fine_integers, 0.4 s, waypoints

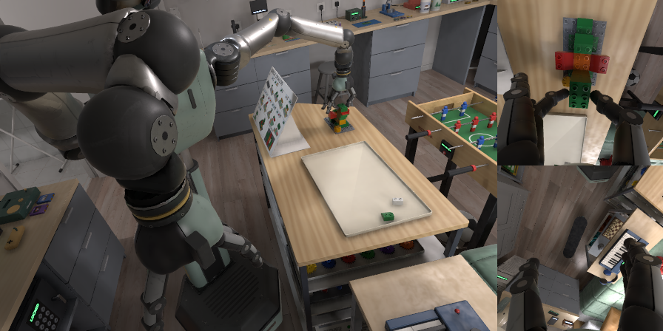R 631 -262 1284, 0 0 -100, 0 100 0, 126, tips 0 -75 145, 23 74 147, 0 74 147, -23 74 147. L 154 799 924, 0 -2 -100, 56 83 -1, 32, tips 0 25 144, 23 -84 143, 0 -25 146, -23 -80 144. Base. Camera 870 -324 1631, -65 47 -60, 68 71 -17
63143,-26246,128418,1,31403,-13,12610,0,-7531,14509,2303,7363,14674,0,7363,14674,-2303,7363,14674,15430,79949,92439,9139,30007,-257,3178,0,2472,14424,2303,-8404,14318,0,-2476,14649,-2303,-7966,14425,0,0,0

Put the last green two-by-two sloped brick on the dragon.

63137,-26247,128415,1,31391,4,12610,0,-7528,14510,2303,7360,14675,0,7360,14675,-2303,7360,14675,16814,78667,94630,9244,29903,-192,4905,0,3408,14521,2303,-9953,13182,0,-3266,14643,-2303,-9938,13142,4,0,1
